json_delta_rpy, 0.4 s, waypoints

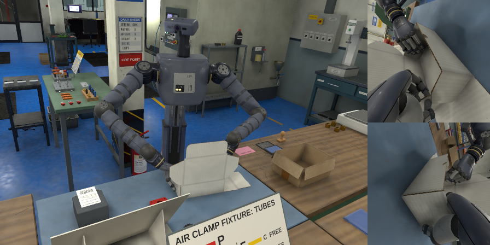R 558 -106 20, 54 15 -83, -15 99 8, 4, tips 14 39 123, 21 57 124, 4 58 124, -12 59 121, -27 60 109. L 544 111 39, 44 9 -89, -19 98 1, 0, tips 16 -39 105, 19 -52 109, 7 -45 62, -10 -43 56, -22 -41 51. Base. Camera 1613 -344 851, -89 21 -41, 20 98 6

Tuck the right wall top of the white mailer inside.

{"right": {"position": {"x": -0.8, "y": 1.1, "z": 0.9}, "rotation": {"roll": 0.5, "pitch": -0.3, "yaw": 0.5}, "grip": 0.00, "thumb": {"thumb_x": 5.0, "thumb_y": 28.5, "thumb_z": -14.6}, "index": {"index_x": -1.5, "index_y": -12.8, "index_z": -5.7}, "middle": {"middle_x": 0.2, "middle_y": -4.0, "middle_z": -2.5}, "ring": {"ring_x": 0.3, "ring_y": -3.6, "ring_z": -1.4}, "little": {"little_x": 0.2, "little_y": -0.7, "little_z": -0.2}}, "left": {"position": {"x": -0.4, "y": 5.5, "z": -3.7}, "rotation": {"roll": -1.2, "pitch": 5.3, "yaw": -5.2}, "thumb": {"thumb_x": 0.0, "thumb_y": 2.1, "thumb_z": -0.1}, "index": {"index_x": 0.0, "index_y": -1.0, "index_z": 0.0}, "middle": {"middle_x": -0.1, "middle_y": 0.0, "middle_z": 0.8}, "ring": {"ring_x": -0.1, "ring_y": 0.6, "ring_z": 0.2}, "little": {"little_x": 0.4, "little_y": 0.0, "little_z": 0.0}}}
